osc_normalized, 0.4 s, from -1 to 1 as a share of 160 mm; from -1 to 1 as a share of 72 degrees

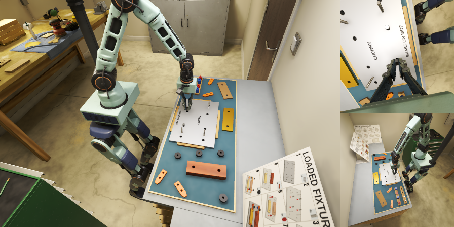R 400 121 69, 0 0 -100, -100 0 0, 10. Base. Camera 549 -608 786, -23 66 -72, 96 25 -8

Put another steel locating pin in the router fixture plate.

[0.005, -0.001, -0.009, 0.000, 0.000, 0.000, 1.00, 0.000, 0.000, 0.000]
